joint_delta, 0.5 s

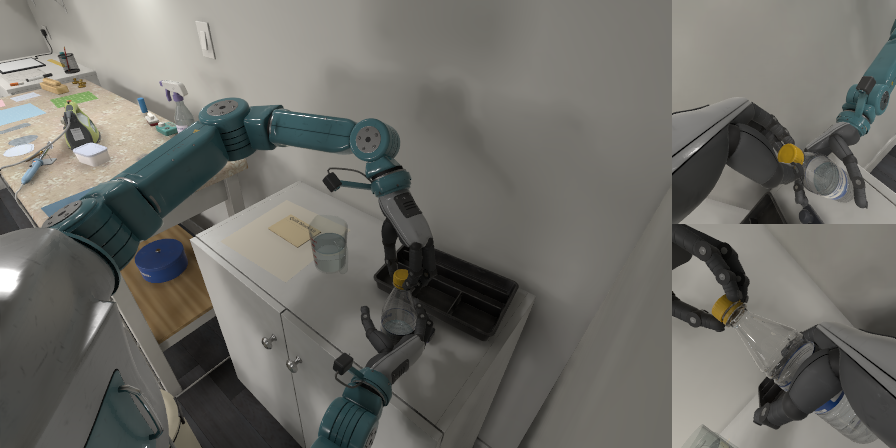R joints 48 -13 -59 62 -156 3 -89, 523 282 112, -7 100 -1, 100 7 0, 78, tips 15 0 124, 21 94 125, 4 93 125. L joints 121 63 -106 93 129 -57 -35, 533 260 219, -4 -16 -99, -53 84 -12, 23, tips 15 -25 124, 22 -63 125, 4 -63 125. Torso joints 239. Camera 426 -170 655, 0 80 -60, 100 -3 -3

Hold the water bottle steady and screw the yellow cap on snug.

R500500502504500503499501t500500500i500500500m500500500 L545473478555398501595485t502471490i499518493m500512495
